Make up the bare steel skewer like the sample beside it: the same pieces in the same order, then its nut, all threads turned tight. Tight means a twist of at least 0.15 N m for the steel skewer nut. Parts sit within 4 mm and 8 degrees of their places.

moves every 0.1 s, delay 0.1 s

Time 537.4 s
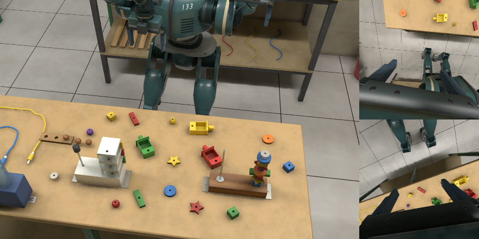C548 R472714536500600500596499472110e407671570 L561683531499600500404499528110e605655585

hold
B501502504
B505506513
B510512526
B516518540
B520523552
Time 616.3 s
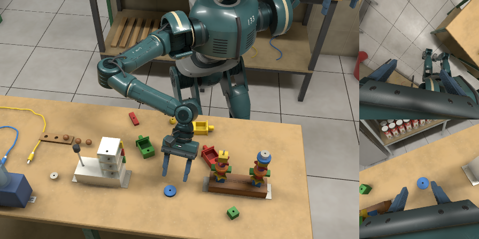C548 R495763421482579442405500530060e444711494 L642683549499600499407499464110e645655619

R498512495
R500504499
hold
hold
R499503499
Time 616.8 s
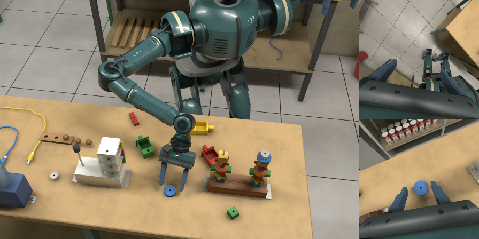C548 R494768419480577439405500531060e444712493 L642683549499600499407499464110e645655619

R497507497
R497510496
R498509496500500500477
R499507497
hold
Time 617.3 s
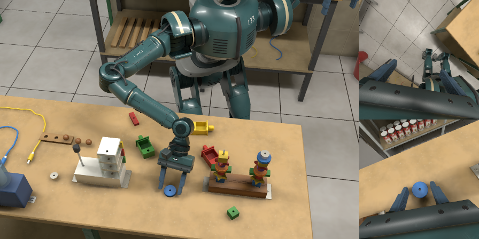C548 R493771418480577439405500531051e445713493 L642683549499600499407499464110e645655619

R500502500
hold
hold
R501492501500499500495
R502482501
R506467504500498499500
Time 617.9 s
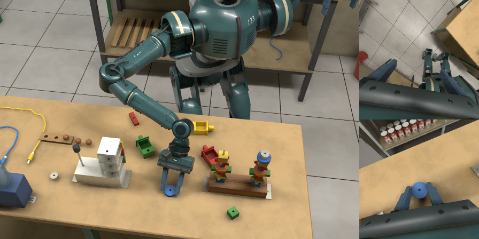C548 R493770418480577439405500530041e444712493 L642683549499600499407499464110e645655619

R510459509500498500500
R516453513500497500500e500485501
R521452516500496500500e503483499
R524452519500496500500e506482497
R526454520500496500500
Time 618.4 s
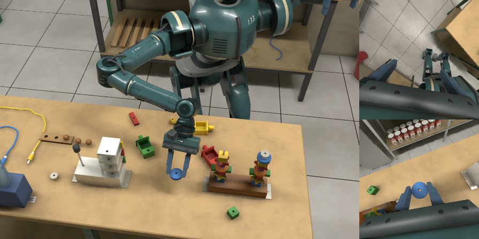C548 R499750423484577438403500526041e444707494 L642683549499600500407499464110e645655619

R530457519500497500500
R534460518501497500500
R539464515501496500500
R543468512500496500500
R546475507500496500500e536479485
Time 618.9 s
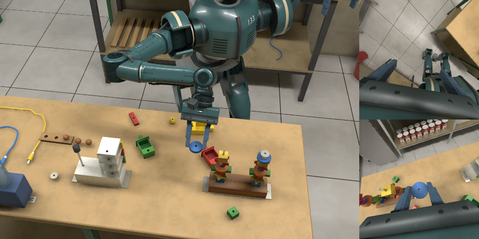C548 R518727433488577437402500519041e456696487 L642683549499600499407499464110e645655619

R545481502500497500500
R535487497500497500500
R522493493
R509497494
R503499497
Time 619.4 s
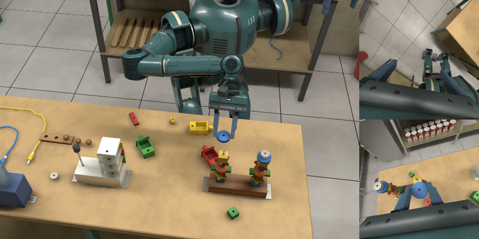C548 R535719433491577437401500514041e469690483 L642683549499600499407499464110e645655619

hold
hold
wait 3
R499501500
hold
hold
